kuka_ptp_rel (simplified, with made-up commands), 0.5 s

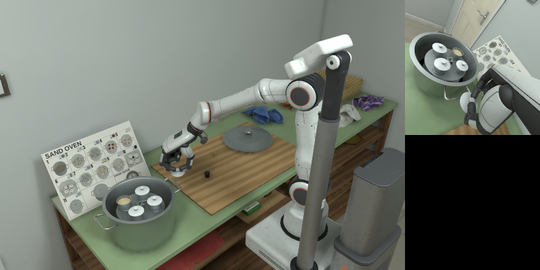R joints -15 3 119 27 38 -71, 542 220 188, 0 -2 -100, 65 76 -2, 2, tips 24 49 155, 26 81 156, 9 64 90, -14 61 80, -31 59 73. Torso joints 470. Base. Camera -504 925 1110, 67 -54 -51, -64 -77 -2

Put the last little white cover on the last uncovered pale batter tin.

PTP_REL {A1 -13.11, A2 8.34, A3 -10.70, A4 -10.97, A5 -5.15, A6 23.60}
GRIP(0.1)
